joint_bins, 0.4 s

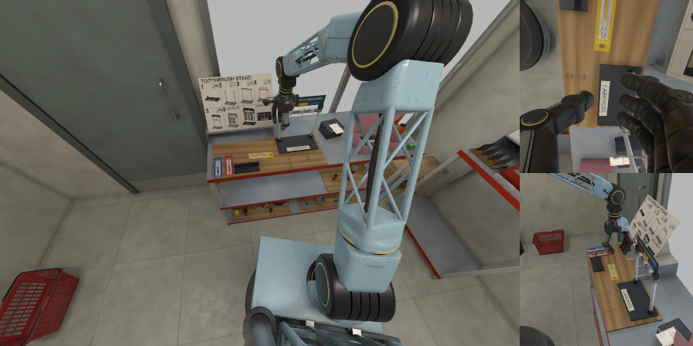R joints -5 33 16 91 -12 55 7, 756 201 252, 5 -1 -100, 95 31 5, 33, tips 0 -29 176, 30 27 178, 0 27 177, -30 27 178. Torso joints 543. Base. Camera 12 214 844, 57 8 -82, 14 -99 0

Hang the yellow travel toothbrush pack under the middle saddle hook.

110 146 124 136 125 108 150 56 128 128 128 128 128 128 128 128 128 128 128 128 128 128 128 128
